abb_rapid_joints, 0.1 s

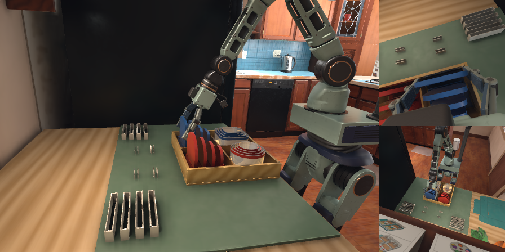R joints 20 31 11 121 -12 1 0, 562 -76 92, 47 0 -88, 0 -100 0, 122. Torso joints 423. Base. Camera 718 786 408, -20 -93 -32, -98 19 4
MoveAbsJ [20.1,30.7,11.0,121.4,-12.0,0.8,-0.1], vmax, fine, tool0;
g_MoveTo 122.1;
Set_torso [422.8];
Set_base [0.0,0.0,0.0];

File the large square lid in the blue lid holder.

g_MoveTo 138.0;
